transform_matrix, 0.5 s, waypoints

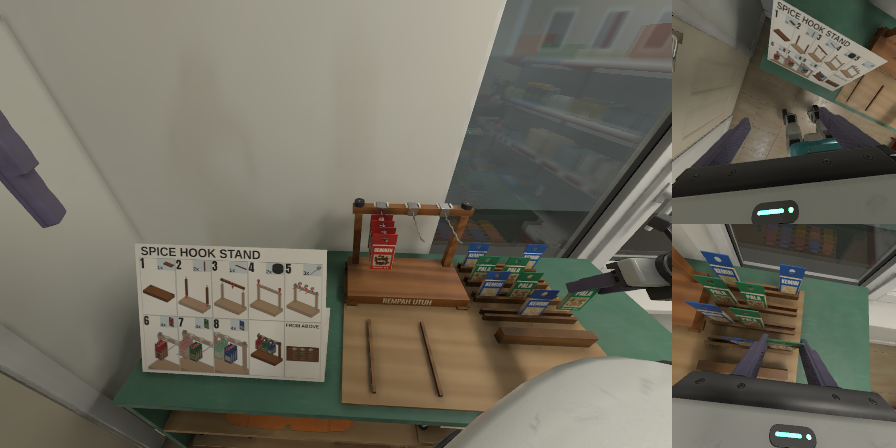R 166 -756 924, 41 -27 -87, -55 -84 0, 58. L 414 150 1279, 0 0 -100, 0 -100 0, 128. Base. Head -30 36. Camera 146 -44 1386, 70 -41 -59, -50 -87 0
right matrix: 0.731 -0.546 0.409 0.166 -0.476 -0.838 -0.268 -0.756 0.489 0.001 -0.872 0.924; gripper: 0.058
left matrix: 1.000 0.000 0.000 0.414 0.000 -1.000 0.000 0.150 0.000 0.000 -1.000 1.279; gripper: 0.128
base: 0.000 0.000 0.000
head: -0.525 0.628

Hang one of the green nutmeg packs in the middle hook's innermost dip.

right matrix: 0.732 -0.546 0.408 0.190 -0.476 -0.838 -0.266 -0.719 0.487 0.001 -0.874 1.011; gripper: 0.054
left matrix: 1.000 0.000 0.000 0.414 0.000 -1.000 0.000 0.151 0.000 0.000 -1.000 1.279
head: -0.523 0.628
